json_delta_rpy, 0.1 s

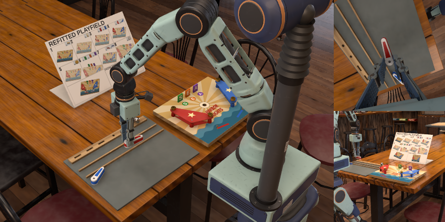R 465 159 128, 1 0 -100, -97 23 -1, 22. Base. Camera -446 907 1154, 55 -57 -61, -72 -69 0

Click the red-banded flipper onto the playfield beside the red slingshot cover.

{"arm": {"position": {"x": -9.5, "y": -26.6, "z": 1.2}, "rotation": {"roll": -0.1, "pitch": 0.0, "yaw": -0.2}, "grip": 0.00}}
